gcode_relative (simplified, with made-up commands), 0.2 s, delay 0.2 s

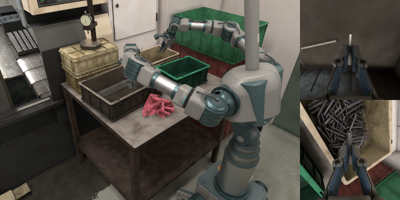R 764 -187 890, 46 -2 -89, 85 -27 45, 6. L 662 157 795, -1 1 -100, 4 -100 -1, 6. Base. Camera -307 905 1526, 61 -56 -56, -67 -74 1

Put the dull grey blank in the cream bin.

T1 G91 G1 X10.2 Y3.3 Z-0.5 A-0.4 B-0.1 C1.3 S0.4
T2 G91 G1 X-0.7 Y-0.4 Z-13.4 A0.0 B0.0 C0.0 S0.0
